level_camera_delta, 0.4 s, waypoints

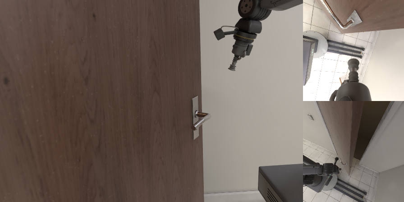R 254 139 849, -28 94 20, -48 -32 82, 40. Camera 1306, -2 26 97, 100 7 0

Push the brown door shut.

R386515405528462528500
